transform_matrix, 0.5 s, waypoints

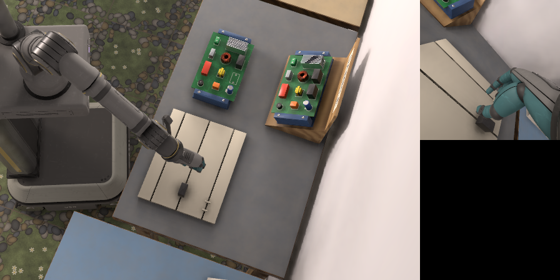R 484 -310 80, 0 0 -100, 92 -39 0, 17, tips 12 19 104, 13 60 105, 5 36 62. Base. Camera 437 -818 1687, 6 34 -94, 100 -6 4
matrix: 0.388 0.921 0.000 0.484 0.921 -0.388 0.004 -0.310 0.003 -0.001 -1.000 0.080; gripper: 0.017; thumb: 0.012 0.019 0.104; index: 0.013 0.060 0.105; middle: 0.005 0.036 0.062
base: 0.000 0.000 0.000

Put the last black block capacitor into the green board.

matrix: 0.389 0.921 0.001 0.458 0.921 -0.389 0.002 -0.364 0.002 0.000 -1.000 0.046; gripper: 0.018; thumb: 0.012 0.018 0.104
